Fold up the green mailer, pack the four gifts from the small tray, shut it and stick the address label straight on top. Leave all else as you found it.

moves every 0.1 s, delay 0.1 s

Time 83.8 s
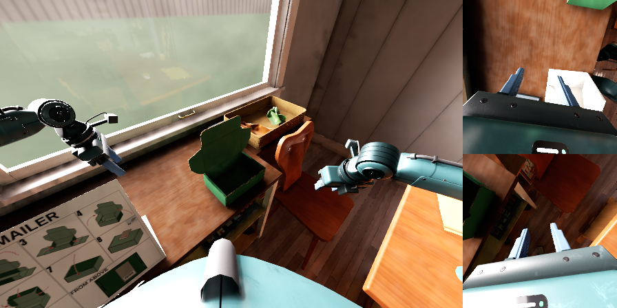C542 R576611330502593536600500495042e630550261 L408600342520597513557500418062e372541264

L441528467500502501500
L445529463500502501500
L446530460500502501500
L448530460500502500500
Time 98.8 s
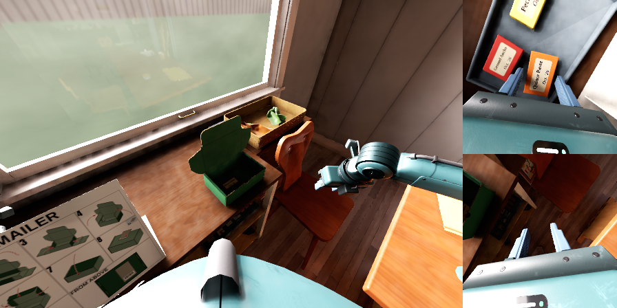C542 R576611330502593536600500495042e630550261 L335650297516597519577500436065e366550244

L500501500
hold
L500501500500501500496
L500500500
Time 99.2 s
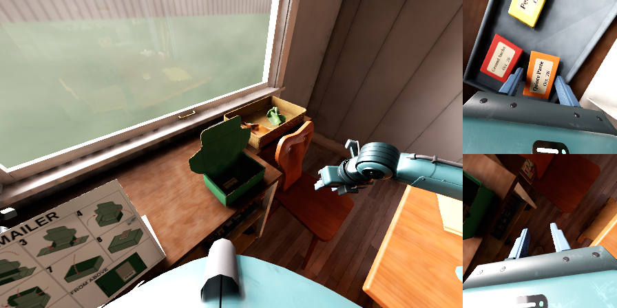C542 R576611330502593536600500495042e630550261 L335651297516597518577500436064e366551244

L500499500500500500496
hold
L500499500500500500495
hold
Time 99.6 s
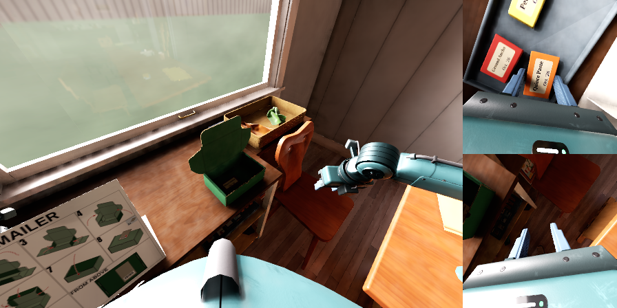C542 R576611330502593536600500495042e630550261 L335651296516597518576500435053e367550244

L500500500500500500496
hold
L500500500500500500496
hold
L500500500500500500505
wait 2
L500487500
L500471501
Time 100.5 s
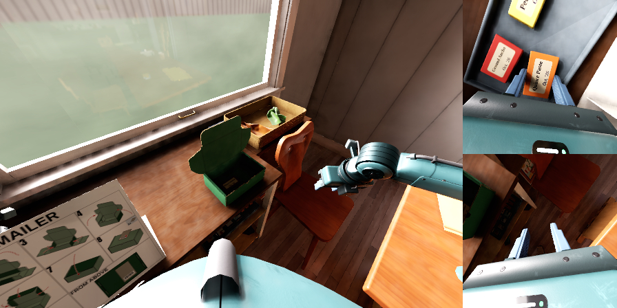C542 R576611330502593536600500495042e630550261 L335651297516597518576500435051e366550244

L502456503
L508449507
L525454519500501500500
L542463530
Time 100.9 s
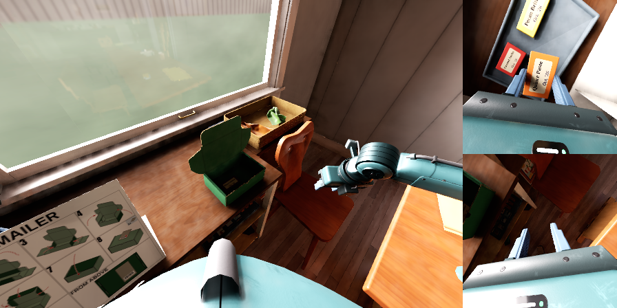C542 R576611330502593536600500495042e630550261 L336635298515597518576500435051e365544234

L552470537
L554472539500501499500
L555473539501502499500
L554474538
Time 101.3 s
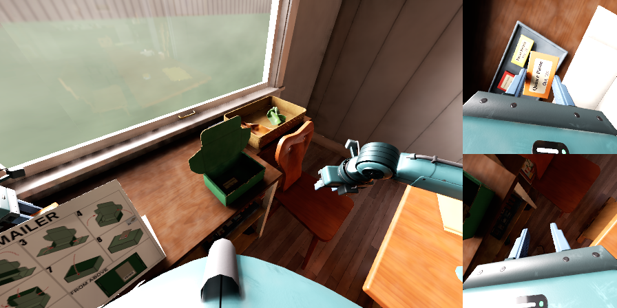C542 R576611330502593536600500495042e630550261 L356621312515597518575500434051e365542233

L554475539500501499500
L554475539e504497536
L555475537500502500500e507494537
L556475535e509493539
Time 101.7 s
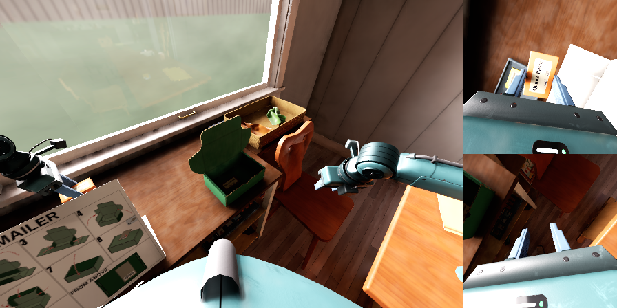C542 R576612330502593536600500495042e630550261 L379610329516597518574500433051e366542245

Re500500501 L559478530e512494538
L562480524500502499500e514494538
L566483517e515495535
L569487509500502499500e516493532
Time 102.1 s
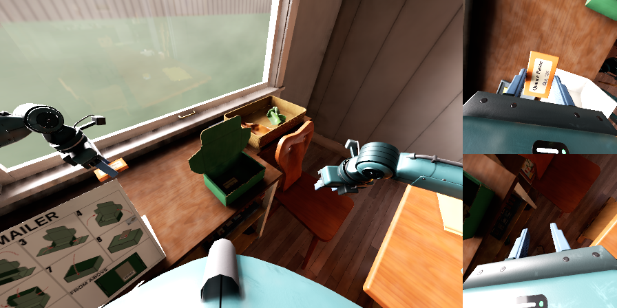C542 R576611330502593536600500495042e630549261 L404600342516597517573500431051e371539262

L570493500
L569495493500502500500
L570499487
L569502486500502499500e523496530
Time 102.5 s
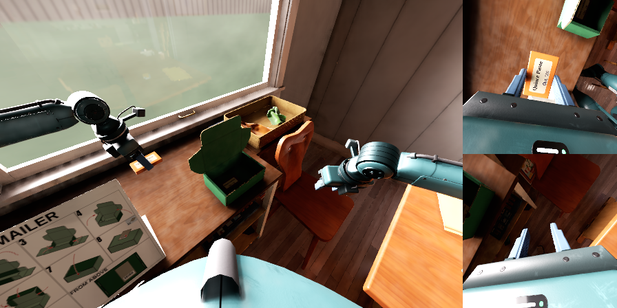C542 R576611330502593536600500495042e630549261 L430596344517597517571500430051e378537275

Re500503499 L569507491500502499500e531497535
L568513498500502499500e538501538
L564522510500502500500
L559528521500502500500
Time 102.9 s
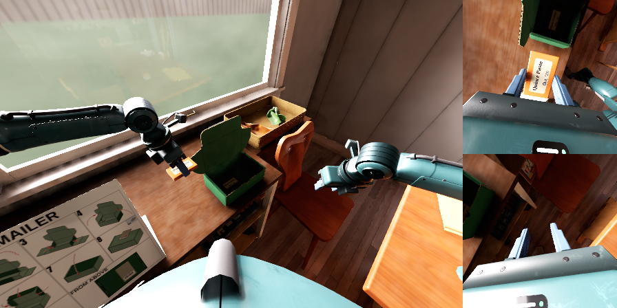C542 R576611330502593536600500495042e630550261 L463599340517597516569500428051e391536290

L550535531500502499500
L543538538501502499500
L537538541
L532535538501501500500e551521513
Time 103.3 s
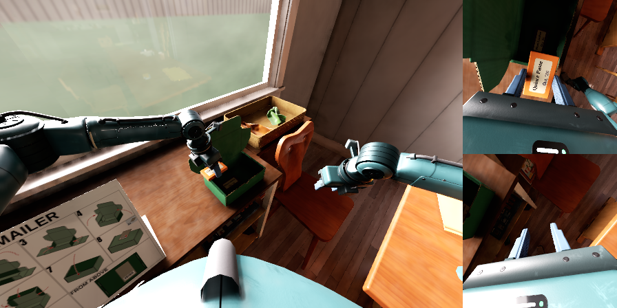C542 R576611330502593536600500495042e630550261 L486613352518597515567499426051e414545304

L524528530501501500500
L517520523502501500500
L507510513
L501503505
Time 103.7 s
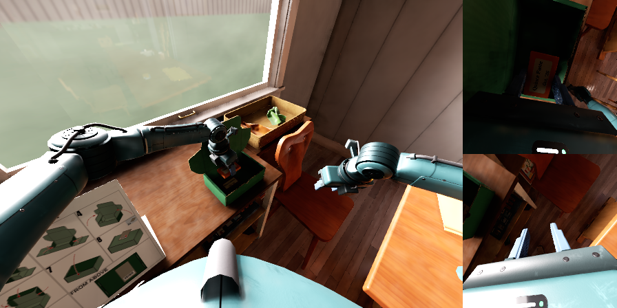C542 R576611330502593536600500495042e630550261 L497626364518597515566500425051e433554308

hold
hold
hold
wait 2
L500512500
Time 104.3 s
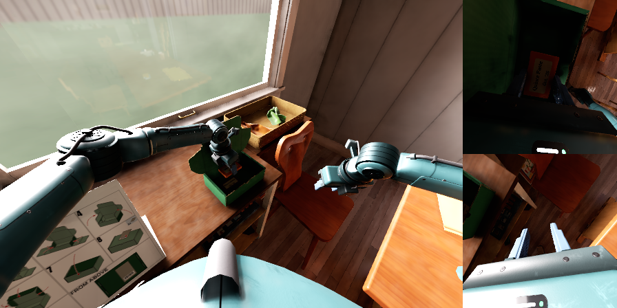C542 R576611330502593536600500495042e630550261 L498627366518597516566500425051e434554308

L500525500
L500536500
L499538501
L500533500
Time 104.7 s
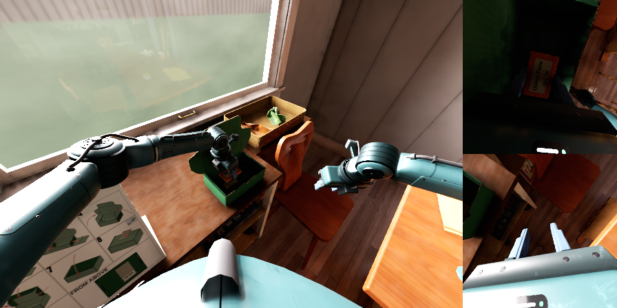C542 R576611330502593536600500495042e630550261 L497636366518597516566500425051e436560307

L500525500
L500519500
L500516500
L500509500
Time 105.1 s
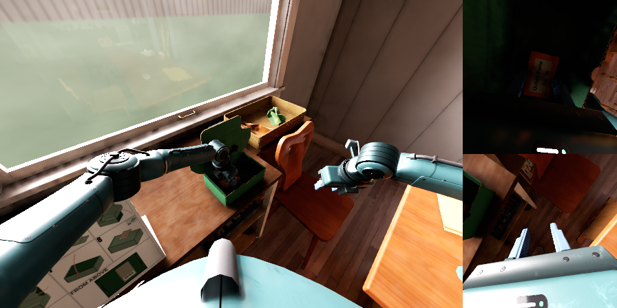C542 R576611330502593536600500495042e630550261 L497648366518597516566500425051e441567305

L501503500
hold
hold
L500500500
hold
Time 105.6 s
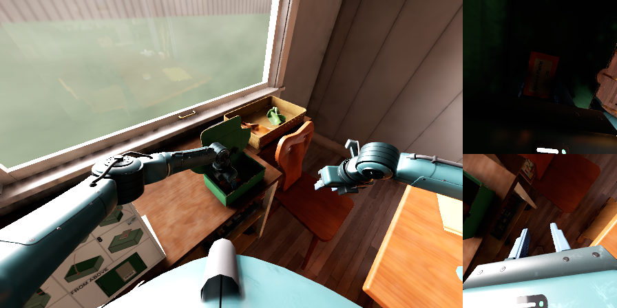C542 R576611330502593536600500495042e630550261 L497650366518597516566500425051e442568305

hold
hold
L500500500500500500512
hold
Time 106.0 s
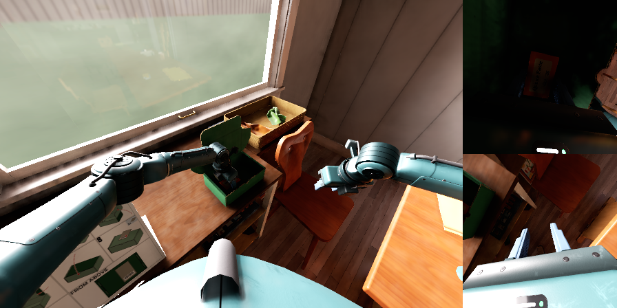C542 R576611330502593536600500495042e630550261 L497650366518597516566500425051e442568304

hold
hold
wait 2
L500487500
L500471500
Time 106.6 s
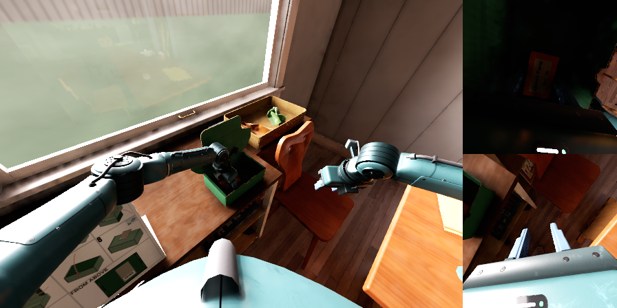C542 R576611330502593536600500495042e630550261 L497649366518597516566500425063e442568304

L498454499
L495445495
L484444484499501500500e462466503
L473450470e449465496
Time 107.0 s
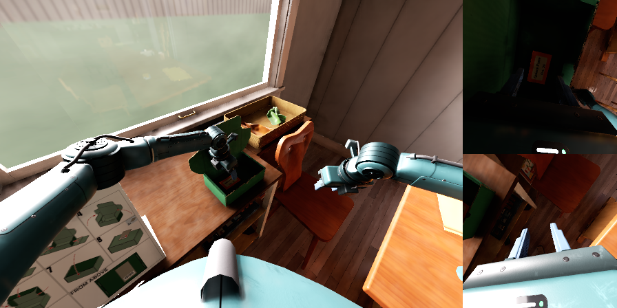C542 R576611330502593536600500495042e630550261 L496629364518597516566500425063e433559307

L465454461499501500500
L461456456
L454458459499502500500
L447462465
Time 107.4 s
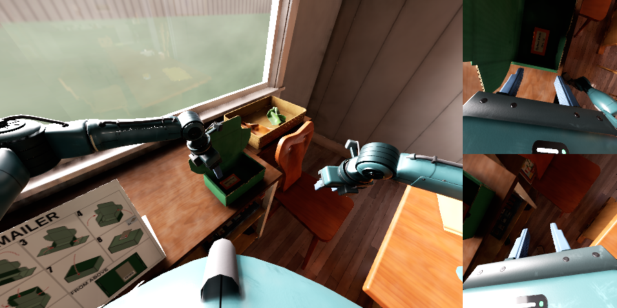C542 R576612330502593536600500495042e630550261 L481610348518597516565501424063e410546302

Re500501500 L439469476e447483463
L432477488499501500500e451487458
L429486501499502501500
L427494510
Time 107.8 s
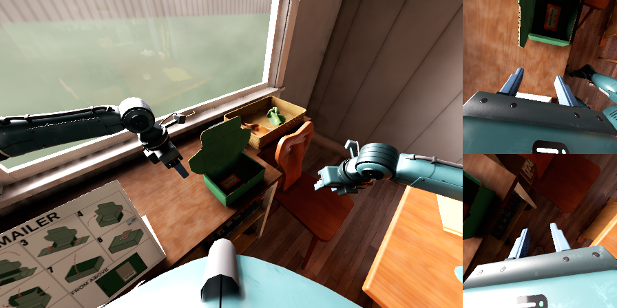C542 R576612330502593536600500495042e630551261 L454598340519597516563500422063e387540287

L426501514499501500500
L426502514500501500491
L427507509500501501500
L427512504500501501500
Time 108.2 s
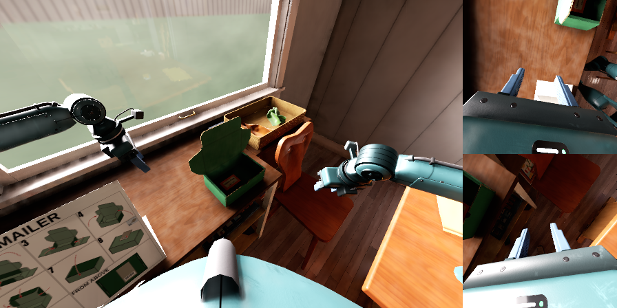C542 R576612330502593536600500495042e630550261 L423598345519597515561500421056e376541273

L427517499500501501500e488504477
L428521492500502501500e489503478
L432525486e490504477
L435529482500501500500
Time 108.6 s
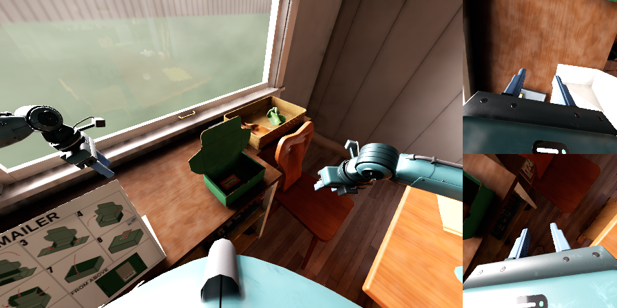C542 R576612330502593536600500495042e630550261 L396604343519597514560500420054e371542262

L436532479500501500500
L438533477
L440532477500501501500
L445529479
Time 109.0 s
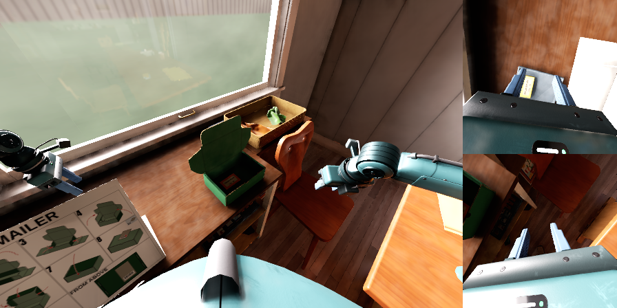C542 R576611330502593536600500495042e630550261 L366618333520597514559499419054e369545255

L455523484500501501500
L467517488
L482509494
L494503498
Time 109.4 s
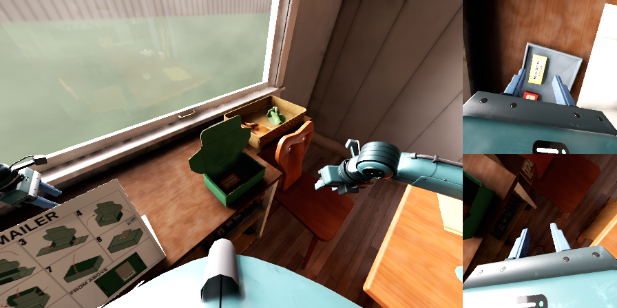C542 R576611330502593536600500495042e630550261 L348627327520597514558500418054e369549255

L500500500
hold
hold
hold
hold
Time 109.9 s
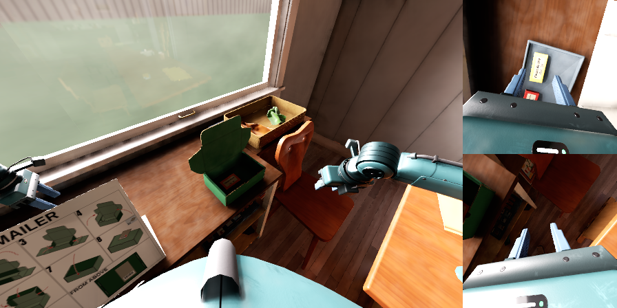C542 R576611330502593536600500495042e630550261 L348627327520597514558500418054e369549256

L500514500
L500528500e505510512
L500535499500499500500e506512514
L500534499
